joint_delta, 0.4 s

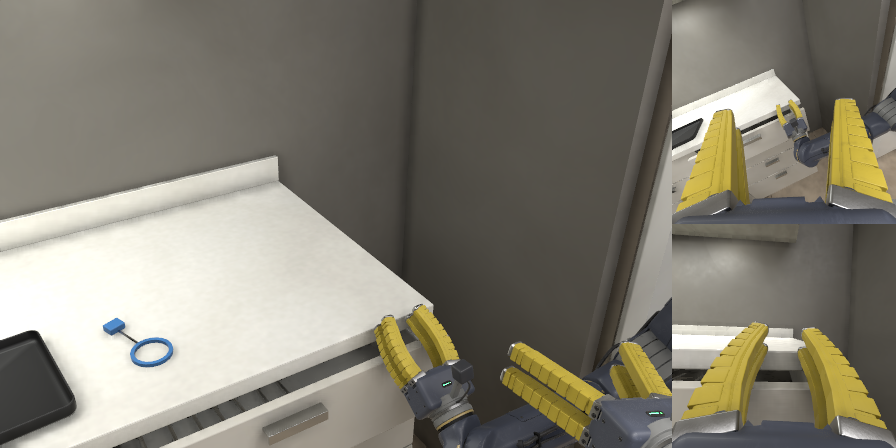R joints 18 2 -38 74 39 106 64, 618 -204 15, 54 -67 51, -75 -66 -6, 41. L joints 9 21 -1 144 -126 78 -53, 426 88 204, 42 -90 -7, -89 -40 -20, 110. Camera 582 704 696, 13 -86 -49, -99 -15 0

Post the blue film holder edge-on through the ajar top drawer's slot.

R498498491600610410434499
